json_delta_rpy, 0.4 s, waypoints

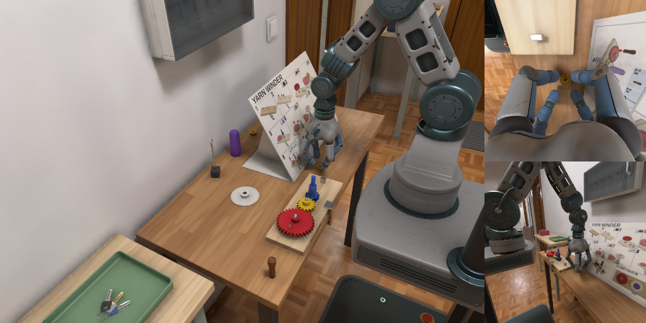R 366 -186 802, 0 0 -100, 71 -70 0, 36, tips 0 -28 158, 28 0 157, 0 28 158, -28 0 157. Base. Camera 56 713 1500, 45 -66 -60, -85 -52 -7

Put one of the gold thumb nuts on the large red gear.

{"arm": {"position": {"x": 0.2, "y": 0.3, "z": -24.6}, "rotation": {"roll": 0.0, "pitch": -0.2, "yaw": 0.1}, "grip": 0.16, "thumb": {"thumb_x": 0.0, "thumb_y": 6.8, "thumb_z": 0.0}, "index": {"index_x": -5.0, "index_y": 0.0, "index_z": 0.0}, "middle": {"middle_x": 0.0, "middle_y": -5.0, "middle_z": 0.0}, "ring": {"ring_x": 4.0, "ring_y": 0.0, "ring_z": 0.0}}, "base": {"forward": -0.1, "left": 0.0, "turn_left": 0.0}}
